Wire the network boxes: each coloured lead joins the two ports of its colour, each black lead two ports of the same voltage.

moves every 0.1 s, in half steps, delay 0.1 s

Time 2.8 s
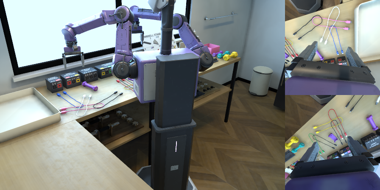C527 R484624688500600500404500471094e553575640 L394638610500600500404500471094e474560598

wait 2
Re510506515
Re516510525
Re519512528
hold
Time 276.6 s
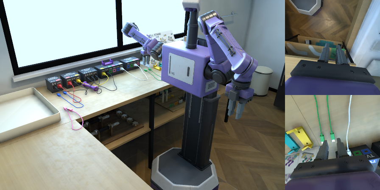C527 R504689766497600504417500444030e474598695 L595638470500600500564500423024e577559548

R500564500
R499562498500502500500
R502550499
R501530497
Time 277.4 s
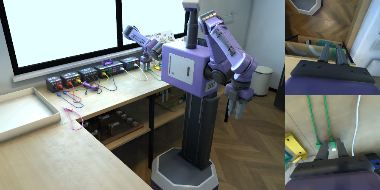C527 R504703766497600504417500445030e475604699 L595638470500600500564500423024e577559548

hold
hold
hold
hold
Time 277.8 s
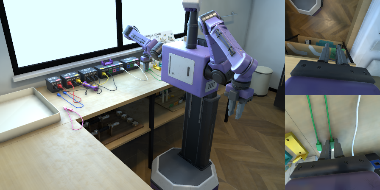C527 R504703766497600504417500445015e475604699 L595638470500600500564500423024e577559548

hold
R500482500
R500462500
R500424500
R499396498
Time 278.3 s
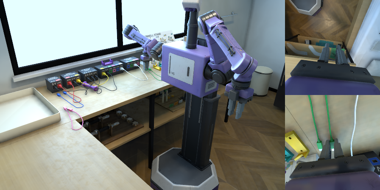C527 R504699766497600504417500444015e475603698 L595638470500600500564500423024e577559548

R491378494
R476380485500498500500
R448406467500496500500e481450434
R418436448500494500500e473456419
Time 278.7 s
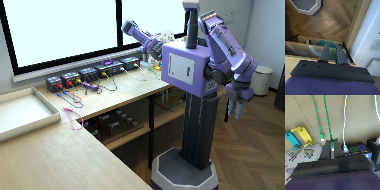C527 R502679765497600505417500444015e474594691 L595638470500600500564500423024e577559548

R398468435499494498500e469466413
R389488429497494499500e472472413
R385498427497494499500e477480417
R386502429498494501500e481484419
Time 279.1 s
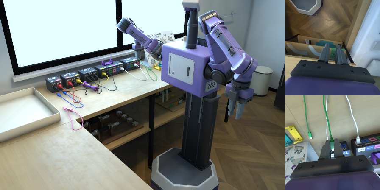C527 R485673753497600505419501441015e469588677 L595638470500600500564500423024e577559548

R385502427498494501500e485488422
R386502429498494501500e487492425
R385500427498494501500e490496430
R386500429498494501500e492500433
